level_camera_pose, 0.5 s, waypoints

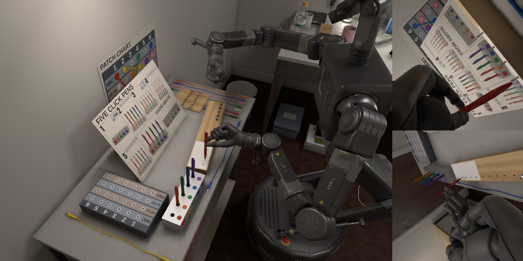R 89 648 974, 24 -32 -92, -28 88 -38, 4, tips 15 33 124, 16 61 125, 6 43 75, -10 40 66, -21 39 60. L 48 787 741, -93 -3 -38, 38 1 -93, 0, tips 15 -37 125, 16 -56 126, 6 -44 67, -10 -42 59, -22 -41 53. Base. Camera 1695, 0 70 71, 100 0 0
R522662493524468408472588462004t500500500i500500500m500500500r500500500l500500500 L512697435407497462538501407000t500500500i500500500m500500500r500500500l500500500 B500500500

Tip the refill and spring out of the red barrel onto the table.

R522662494524468408472588462004l500501499 L512698435t501493498i501507498
